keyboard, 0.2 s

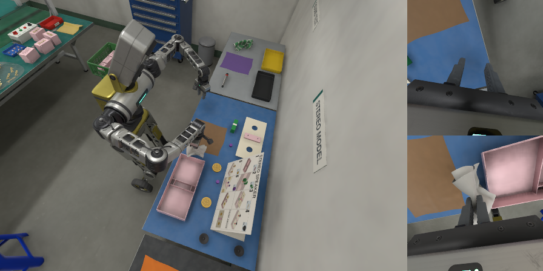R 36 1001 556, 0 100 0, -31 0 -95, 8. L 64 979 956, 0 100 0, -64 0 76, 40. Base. Camera 1932, 7 84 53, 100 -8 0

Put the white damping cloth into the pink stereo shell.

R> x3
